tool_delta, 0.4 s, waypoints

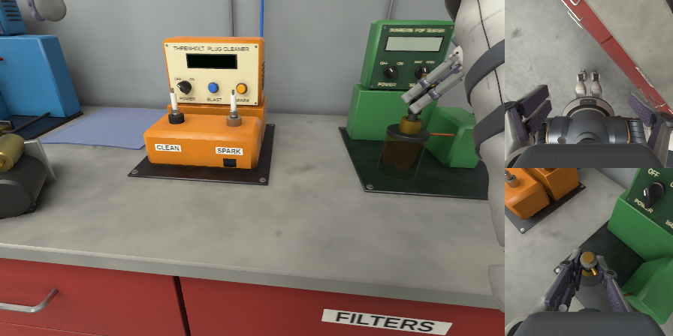R 334 149 536, -38 79 48, 79 0 62, 23. L -148 4 105, 0 100 0, 79 0 62, 120. Camera 325, 0 50 87, 100 0 0

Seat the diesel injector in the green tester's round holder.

R494500507500500500477 L500500500
